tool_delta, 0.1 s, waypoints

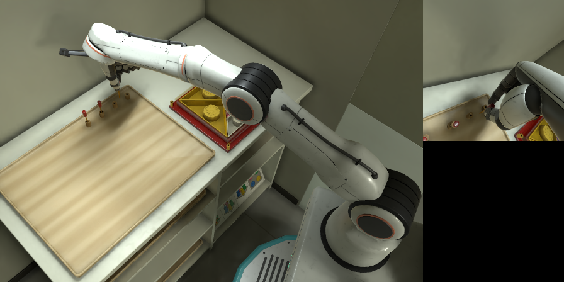R -257 930 892, -4 100 -4, 6 4 100, 0, tips 21 51 176, 23 80 178, 9 63 90, -14 60 80, -31 59 73. Base. Camera 1044, 4 81 58, 100 -4 0

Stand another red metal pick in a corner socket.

R423545485501499501501t501510497i502490497m500500499r500502499l501499500 B500500500
